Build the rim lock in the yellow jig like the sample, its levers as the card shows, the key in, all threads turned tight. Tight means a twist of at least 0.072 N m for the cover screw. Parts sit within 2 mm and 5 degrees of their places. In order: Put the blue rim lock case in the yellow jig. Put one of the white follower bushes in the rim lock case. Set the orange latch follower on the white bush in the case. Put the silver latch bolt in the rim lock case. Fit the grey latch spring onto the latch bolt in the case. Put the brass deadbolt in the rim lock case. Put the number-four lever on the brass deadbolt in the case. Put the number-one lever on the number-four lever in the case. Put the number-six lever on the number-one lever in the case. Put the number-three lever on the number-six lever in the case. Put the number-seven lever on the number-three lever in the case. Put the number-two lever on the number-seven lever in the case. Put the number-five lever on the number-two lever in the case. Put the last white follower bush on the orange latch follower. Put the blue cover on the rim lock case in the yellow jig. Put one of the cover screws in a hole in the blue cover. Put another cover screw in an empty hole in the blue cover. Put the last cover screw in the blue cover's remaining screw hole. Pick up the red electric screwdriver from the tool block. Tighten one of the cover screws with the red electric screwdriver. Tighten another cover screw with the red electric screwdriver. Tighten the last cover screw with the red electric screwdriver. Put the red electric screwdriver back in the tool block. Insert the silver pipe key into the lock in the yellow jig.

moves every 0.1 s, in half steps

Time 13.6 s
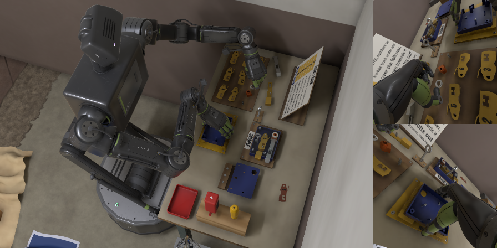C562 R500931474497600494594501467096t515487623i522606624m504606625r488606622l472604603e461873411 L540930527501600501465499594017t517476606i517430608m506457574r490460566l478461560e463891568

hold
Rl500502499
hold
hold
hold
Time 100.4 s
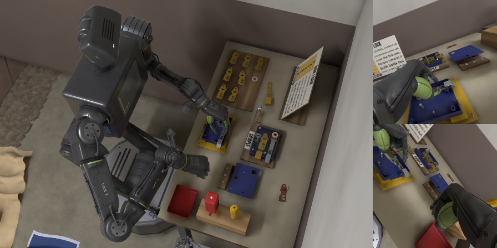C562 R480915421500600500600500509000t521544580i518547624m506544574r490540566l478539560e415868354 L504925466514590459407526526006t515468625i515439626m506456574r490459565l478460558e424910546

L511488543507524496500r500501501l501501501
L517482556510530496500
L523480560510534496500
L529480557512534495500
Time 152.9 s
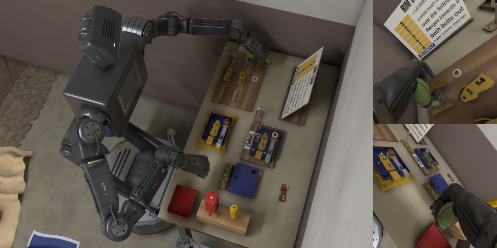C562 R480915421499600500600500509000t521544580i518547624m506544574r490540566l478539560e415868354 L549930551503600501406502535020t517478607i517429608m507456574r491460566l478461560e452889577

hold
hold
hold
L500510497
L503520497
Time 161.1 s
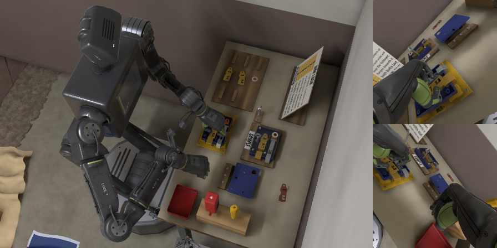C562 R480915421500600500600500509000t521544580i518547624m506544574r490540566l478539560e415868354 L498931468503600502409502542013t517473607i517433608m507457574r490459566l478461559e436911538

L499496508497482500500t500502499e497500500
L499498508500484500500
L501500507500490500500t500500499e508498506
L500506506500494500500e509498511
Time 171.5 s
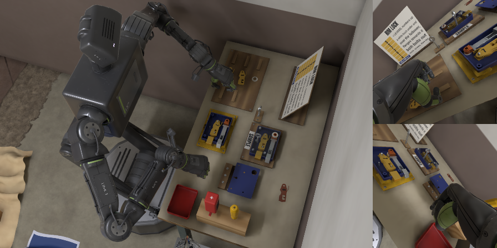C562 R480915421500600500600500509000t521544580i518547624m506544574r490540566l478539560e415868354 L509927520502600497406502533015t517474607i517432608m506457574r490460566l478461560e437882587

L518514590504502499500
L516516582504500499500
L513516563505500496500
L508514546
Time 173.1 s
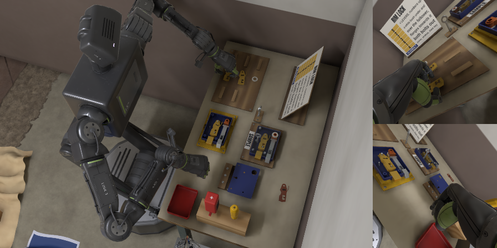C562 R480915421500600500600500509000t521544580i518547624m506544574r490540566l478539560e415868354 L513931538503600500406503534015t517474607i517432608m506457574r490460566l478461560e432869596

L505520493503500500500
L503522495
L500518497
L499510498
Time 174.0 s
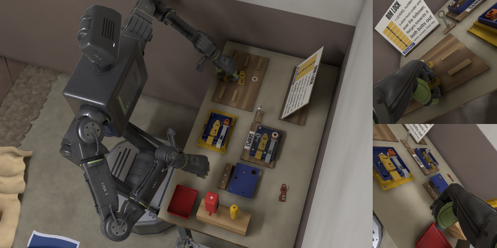C562 R480915421500600500600500509000t521544580i518547624m506544574r490540566l478539560e415868354 L514936537503600501406503534010t517471607i517435608m506457574r490460566l478461560e433873594

Lt500500499i500500499m500500499l500499499
L497500500t500499498i500501498m500500497r500500498l501499498
Li500501498r500500497l501500497
L499496498t500497499i500503499m500500497l501500497
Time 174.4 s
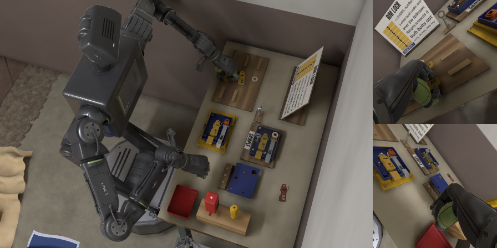C562 R480915421500600500600500509000t521544580i518547624m506544574r490540566l478539560e415868354 L514936537503600501406502534010t517471606i518435607m506457572r490460564l479461557e433873594

L498482494i501504499m500500497r500500497
L494468487t501497499m500500497l500499498
L489466460m500500497r500499498
L480470432t501496499r500499498
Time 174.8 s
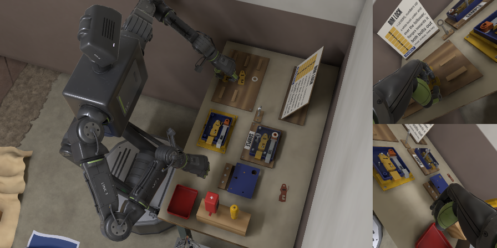C562 R480915421500600500600500509000t521544580i518547624m506544574r490540566l478539560e415868354 L512931531503600501406502534009t518471606i518436607m506457568r490460561l479460555e434873594

L477472413l500500499
L475476402500502500500
L473482399
L473486399
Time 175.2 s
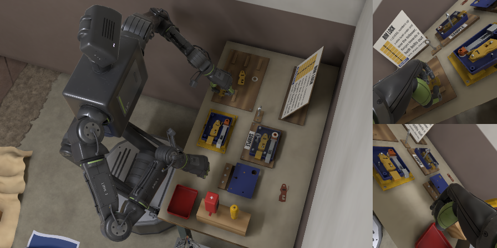C562 R480915421500600500600500509000t521544580i518547624m506544574r490540566l478539560e415868354 L507926510503600501406502535009t518470607i518436607m506457567r490459560l479460554e439887583

L473490399
L471494397
L471500397
L473506402
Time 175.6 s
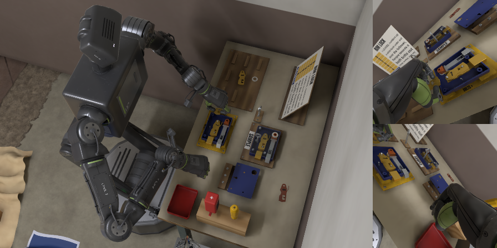C562 R480915421500600500600500509000t521544580i518547624m506544574r490540566l478539560e415868354 L502926487503600501406502535009t518470607i518436607m506457567r490459560l479460554e444902563

L475510410497502500500
L477512422
L481510442
L487508461
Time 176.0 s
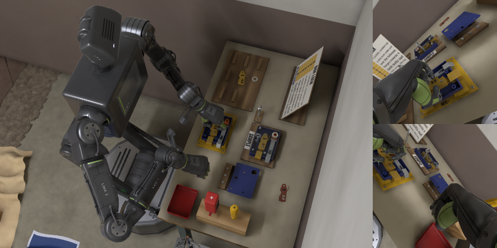C562 R480915421500600500600500509000t521544580i518547624m506544574r490540566l478539560e415868354 L498929472503600501407503535009t518470607i518436607m506457567r490459560l479460554e444908547

L493504483
hold
hold
hold
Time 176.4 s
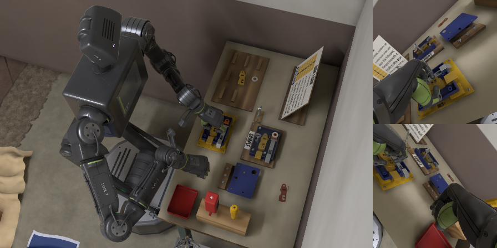C562 R480915421500600500600500509000t521544580i518547624m506544574r490540566l478539560e415868354 L497929470503600500407503535009t518470607i518436607m506457567r490459560l479460554e444909544

hold
L498500504
L500500506
hold
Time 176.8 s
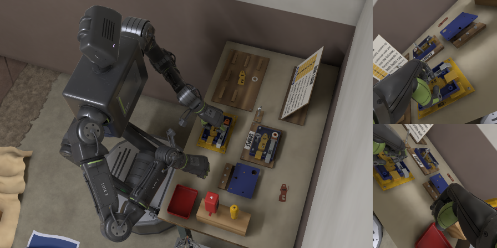C562 R480915421500600500600500509000t521544580i518547624m506544574r490540566l478539560e415868354 L497930471503600500407503535009t518470607i518436607m506457567r490459560l479460554e443909545

hold
hold
L499504498510498502500
L499508498517498504500
L499508498512500505500e518500484
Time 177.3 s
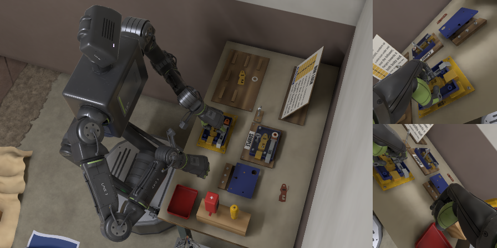C562 R480915421500600500600500509000t521544580i518547624m506544574r490540566l478539560e415868354 L497931471501600507406499535009t518470607i518436607m506457567r490459560l479460554e445909542

L500508500
L498508501
L497506503500500500500
L498504501
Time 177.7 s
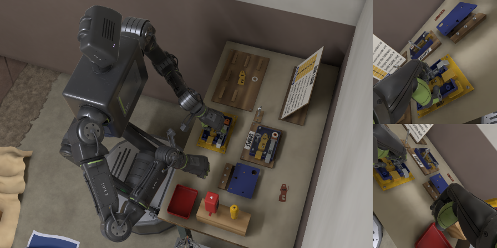C562 R480915421500600500600500509000t521544580i518547624m506544574r490540566l478539560e415868354 L497933471500600509406497535009t518470607i518436607m506457567r490459560l479460554e446909542

hold
hold
hold
hold
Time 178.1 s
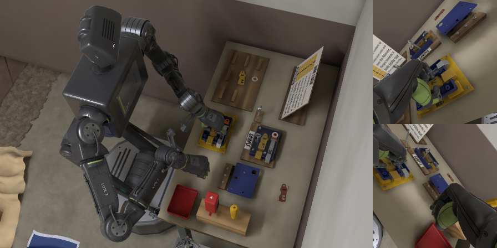C562 R480915421500600500600500509000t521544580i518547624m506544574r490540566l478539560e415868354 L497933471500600509406497535009t518470607i518436607m506457567r490459560l479460554e446909542

hold
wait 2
Lt500498499i500502500
Lt501500500i500501500
Lt500502500i500498500
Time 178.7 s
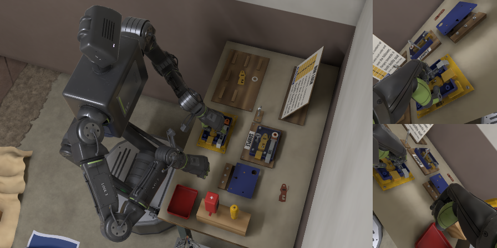C562 R480915421500600500600500509000t521544580i518547624m506544574r490540566l478539560e415868354 L497933471500600509406497535010t518471607i518436608m506457567r490459560l479460554e446909542

Lt500505500i500495500
Lt499507502i499493500m500500502r500500502l500500501
Lt499507502i499495500m500500504l500501502
Lt499505500m500500505r500499503l500501504
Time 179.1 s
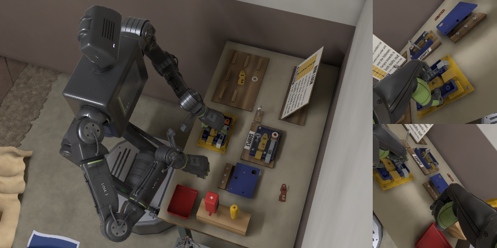C562 R480915421500600500600500509000t521544580i518547624m506544574r490540566l478539560e415868354 L497933471500600509406497535019t517477608i517429608m506457570r490459562l478461556e446909542

Lt499504499m500500504r500500503
L498490504m500500503
L501474507t500502499r500500502l501500502
L511466525499498498500t500499500r500500502
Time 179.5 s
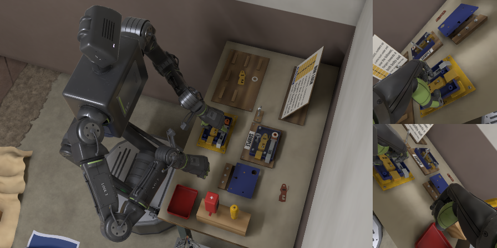C562 R480915421500600500600500509000t521544580i518547624m506544574r490540566l478539560e415868354 L498930472500600509406497535022t516480606i517429608m506457574r490459565l479461559e447909541

L525472550499496498500t501498500
L538480573499494498500t500498500r500501501
L545484588496492498500
L546488592496490498500t500499500
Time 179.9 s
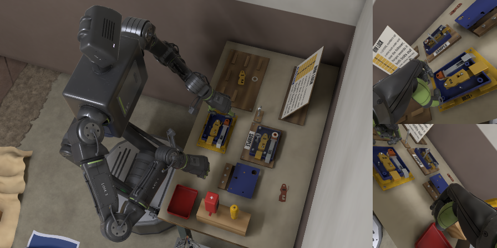C562 R480915421500600500600500509000t521544580i518547624m506544574r490540566l478539560e415868354 L506926488500600507404498530020t517478606i517429608m506457574r490460566l479461560e448905552

L548492594496490498500
L548496594496492498500e492460579
L546502595497492497500e489458576
L546508595497490497500e484460564
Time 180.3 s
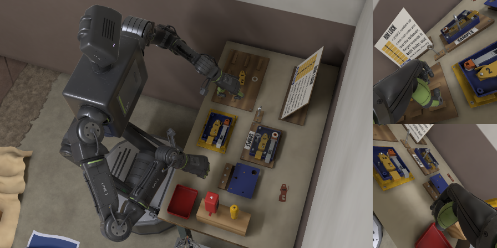C562 R480915421500600500600500509000t521544580i518547624m506544574r490540566l478539560e415868354 L517926509501600504403500523019t517477606i517429608m506457574r490460566l479461560e446897569

L546512592497490497500
L545514588497492497500
L539516578497492497500
L531516563497492497500
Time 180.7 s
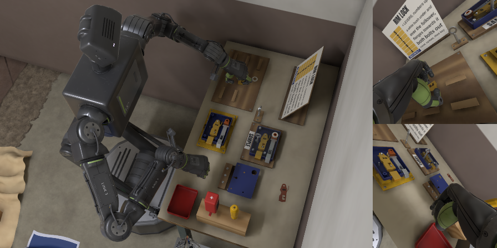C562 R480915421500600500600500509000t521544580i518547624m506544574r490540566l478539560e414868354 L526929527503600502401503517019t517477606i517429608m506457574r490460566l479461560e442890579

L521514545
L512508526499498498500
L504502510
hold
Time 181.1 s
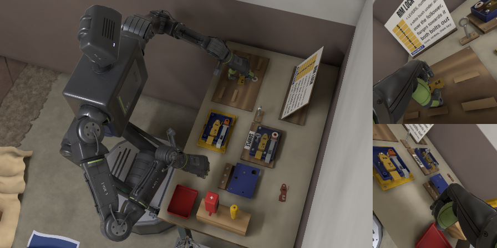C562 R480915421500600500600500509000t521544580i518547624m506544574r490540566l478539560e415868354 L529931532504600501401504516019t517477606i517429608m506457574r490460566l479461560e441888581

hold
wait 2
L497498497
hold
hold
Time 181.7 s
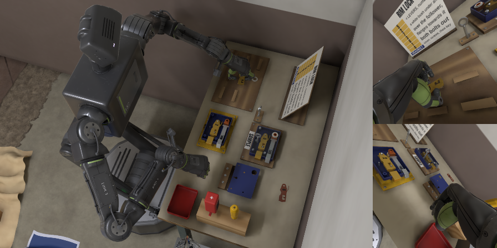C562 R480915421500600500600500509000t521544580i518547624m506544574r490540566l478539560e415868354 L528931532504600501401503516019t517477606i517429608m506457574r490460566l479461560e441888581

hold
L502508499501500502500
L504520499
L502522499
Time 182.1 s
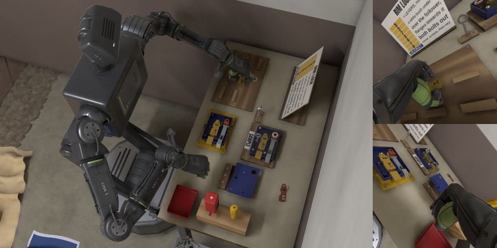C562 R480915421500600500600500509000t521544580i518547624m506544574r490540566l478539560e415868354 L529934532503600501401503515019t517477606i517429608m506457574r490460566l479461560e441889580

L499520498
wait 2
L498498501
hold
Lt500494500i500506500
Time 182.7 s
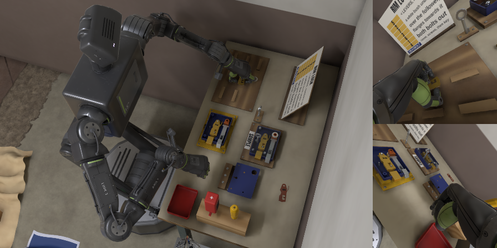C562 R480915421500600500600500509000t521544580i518547624m506544574r490540566l478539560e415868354 L529936532503600501401503516019t517477606i517429608m506457574r490460566l479461560e441890579

Lt501488500i501512500
hold
Lt501496500i501505500
Lt500502498i500500498
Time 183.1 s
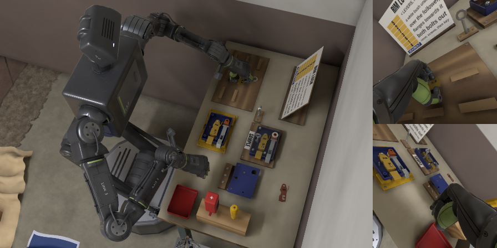C562 R480915421500600500600500509000t521544580i518547624m506544574r490540566l478539560e415868354 L529936532503600501401503516010t517472608i518437609m506457574r490460566l479461560e441890579

Lt500500497i500503497m500500498r500500498l500500498
L500496497i500503498m500500497r500500497l500500497
L496482495t500499499i500501499m500500497
L491466487t501498499i500502500m500500497r500500497l501500497
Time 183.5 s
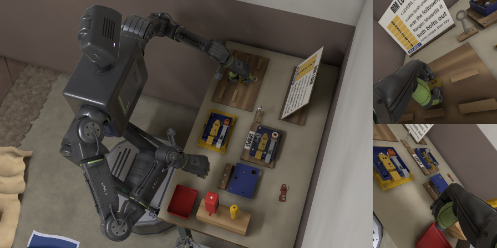C562 R480915421500600500600500509000t521544580i518547624m506544574r490540566l478539560e415868354 L529935532503600501401503515011t517473606i518437607m506457571r491460563l479461557e441890579

L478464463500504500500m500500497r500500497
L464470438500506500500m500500497l500499498
L457474421500508500500t500499500r499499498
L451476410500510500500m500499498
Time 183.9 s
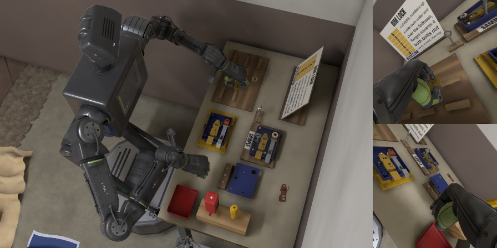C562 R480915421500600500600500509000t521544580i518547624m506544574r490540566l478539560e415868354 L523928519503600501402503519010t517472606i518437608m506457568r490460561l479460555e442893576

L449480409500510500500i501503499l500499499
L449486409500508500500t500498499m500499498r500499498
L449492409500508500500l500499499
L448496407500510500500
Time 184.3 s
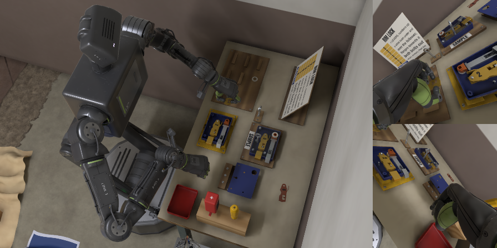C562 R480915421500600500600500509000t521544580i518547624m506544574r490540566l478539560e415868354 L512926499503600501403503526010t517472606i518437608m506456566r490459559l478459554e444901564

L448500407500510500500i500504498
L451504410498508501500m500500501r500500501l501501500e502528435
L454508418498508501500e500524442
L459512429500508500500e493520450
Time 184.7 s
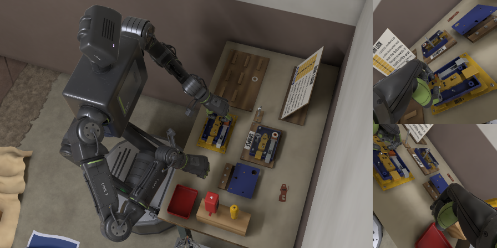C562 R480915421500600500600500509000t521544580i518547624m506544574r490540566l478539560e415868354 L502927479503600501405502532010t517472606i518437608m506456566r490459559l479460553e444907550

L468512448500506500500
L478508466t500499499i501503498r500499499
L488504484497502500500t500500499
hold
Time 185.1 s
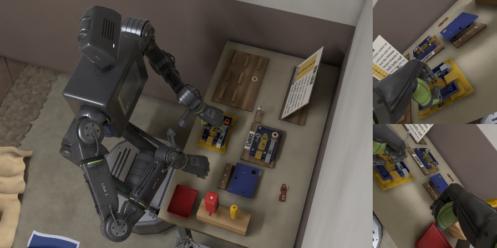C562 R480915421500600500600500509000t521544580i518547624m506544574r490540566l478539560e415868354 L497929470503600501406503535011t517472606i518437608m506456566r490458559l479460553e442909544

L498500501500500500500r500500501
Li500502499
hold
hold
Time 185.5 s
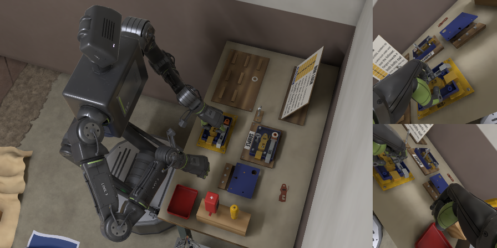C562 R480915421500600500600500509000t521544580i518547624m506544574r490540566l478539560e415868354 L497930470503600501406503535011t517473606i518437607m506456566r490458560l479460553e442909544

hold
L500498503
L501498504
hold
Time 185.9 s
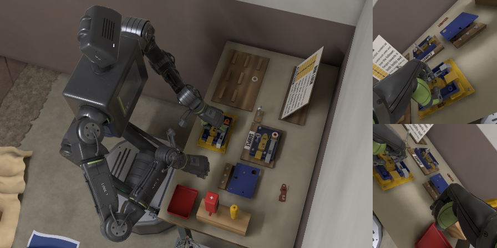C562 R480915421500600500600500509000t521544580i518547624m506544574r490540566l478539560e415868354 L497930471503600501406503535011t517473606i518437607m506456566r490458560l479460553e442909544

hold
hold
L498504501508498501500
L500510500514494504500
L502512499511496504500
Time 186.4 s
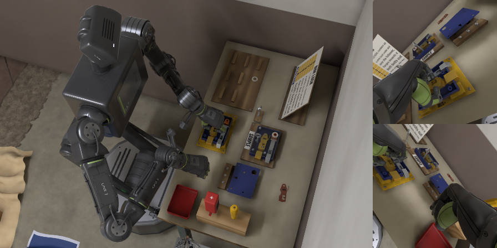C562 R480915421500600500600500509000t521544580i518547624m506544574r490540566l478539560e415868354 L498931471502600506406500533011t517473606i518437607m506456566r490458560l479460553e443910541

L500510500
L498504501
hold
hold
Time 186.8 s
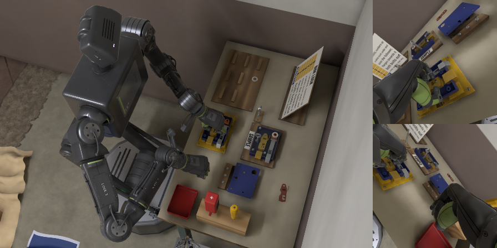C562 R480915421500600500600500509000t521544580i518547624m506544574r490540566l478539560e415868354 L498932471501600508406498533011t517473606i518437607m506456566r490458560l479460553e444910540

hold
Li500501500
Li500501500
Lt500502500i500498500
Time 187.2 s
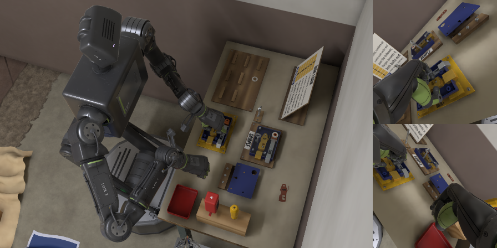C562 R480915421500600500600500509000t521544580i518547624m506544574r490540566l478539560e415868354 L498933471501600508406498533011t517472606i518437607m506456566r490458560l479460553e444910540

Lt500505501i500496500
Lt499507502i499492500m500500502r500501502l500500502
Lt499504500m500501505r500502503l500500503
Lt499500499m500501505r500502503l500500503
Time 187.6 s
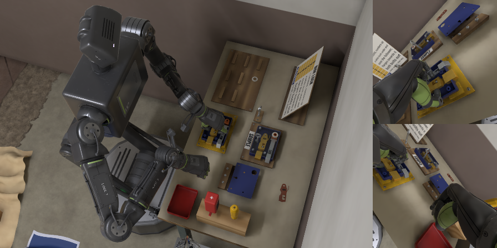C562 R480915421500600500600500509000t521544580i518547624m506544574r490540566l478539560e415868354 L498933471501600508406498533021t516479607i517429608m506456570r490460562l479460556e444910540

Lt500499499m500501505r500501503l500500503
L500490503m500500503
L504474507r500500502l500500502
L514468522500504500500r500500502
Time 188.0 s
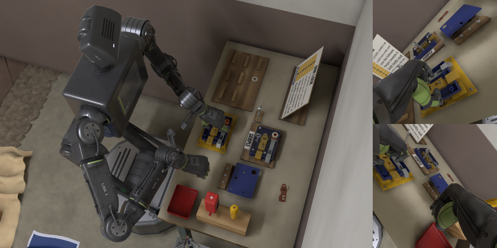C562 R480915421500600500600500509000t521544580i518547624m506544574r490540566l478539560e415868354 L499929472501600508406498533020t517478606i517429608m506457574r490460565l478460558e445910540

L530474546498512501500m500500501l500501501
L545482570498516501500
L555486582498518501500
L559488586497520500500
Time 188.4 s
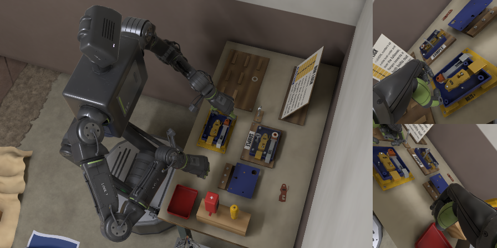C562 R480915421500600500600500509000t521544580i518547624m506544574r490540566l478539560e415868354 L509925487501600507411498545020t517478606i517429608m506457574r490460566l478461559e449904553

L559490586496520501500
L559494586497520503500
L559498586498520501500
L557502586497520500500
